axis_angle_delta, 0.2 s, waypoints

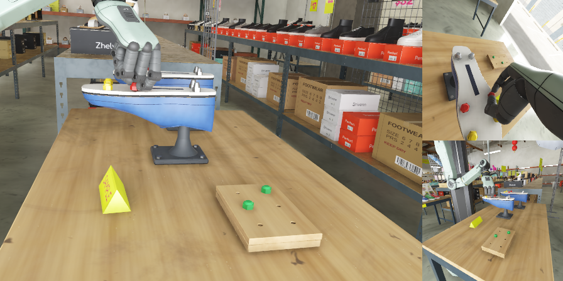R 209 388 162, -13 -4 -99, 95 28 -13, 2, tips 24 41 128, 24 72 131, 8 53 77, -13 50 68. Base. Camera 932 64 297, -77 56 -29, 57 82 6

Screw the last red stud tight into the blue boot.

position: -0.1 -0.1 0.0; rotation: -0.05 0.03 -1.00 9.0; gripper: 0.0; thumb: -0.1 1.0 -0.4; index: 0.2 -1.2 -0.6; middle: 0.0 0.1 -0.1; ring: 0.0 0.2 -0.1
base: 0.0 0.0 0.0
